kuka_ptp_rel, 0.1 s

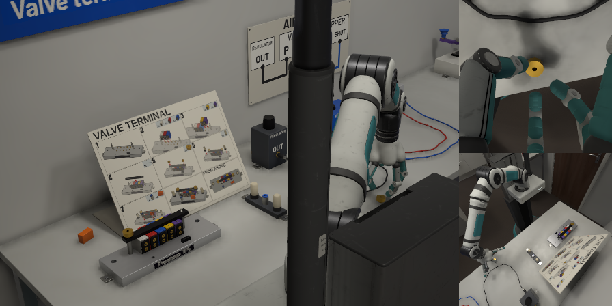R joints 62 54 68 0 57 97, 370 -596 46, 0 0 -100, -94 -35 0, 38, tips 0 -27 146, 113 -36 129, 16 22 147, -16 22 147, -113 -37 129. Torso joints 726. Base. Camera -527 703 935, 68 -57 -45, -66 -75 -3

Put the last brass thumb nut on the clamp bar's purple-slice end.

PTP_REL {A1 -0.02, A2 -0.11, A3 0.23, A4 0.00, A5 -0.12, A6 0.02}
